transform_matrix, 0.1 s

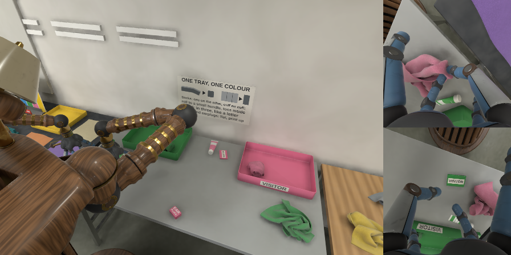R 419 16 978, 0 0 -100, 46 89 0, 45, tips 0 -32 178, 145 0 158, 0 32 178, -143 0 160. L 497 372 879, -1 -14 -99, 0 99 -14, 7, tips 0 11 178, 115 0 177, -1 -15 179, -128 0 172. Base. Camera -247 -685 1908, 75 28 -60, 34 -94 -1
right matrix: -0.888 0.461 -0.002 0.419 0.461 0.888 -0.001 0.016 0.001 -0.002 -1.000 0.978; gripper: 0.045; thumb: 0.000 -0.032 0.178; index: 0.145 0.000 0.158; middle: 0.000 0.032 0.178; ring: -0.143 0.000 0.160
left matrix: -1.000 0.004 -0.011 0.497 0.006 0.990 -0.141 0.372 0.010 -0.141 -0.990 0.879; gripper: 0.007; thumb: 0.000 0.011 0.178; index: 0.115 0.000 0.177; middle: -0.001 -0.015 0.179; ring: -0.128 0.000 0.172
base: 0.000 0.000 0.000

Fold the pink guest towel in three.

right matrix: -0.849 0.529 -0.003 0.417 0.529 0.849 -0.002 0.041 0.002 -0.004 -1.000 0.967; gripper: 0.037; thumb: 0.000 -0.027 0.176; index: 0.141 0.000 0.161; middle: 0.000 0.025 0.175; ring: -0.143 0.000 0.159
left matrix: -0.999 0.001 -0.033 0.499 0.006 0.987 -0.159 0.372 0.033 -0.159 -0.987 0.879; gripper: 0.000; thumb: 0.000 -0.002 0.170; middle: 0.000 0.009 0.164; ring: -0.129 0.000 0.171
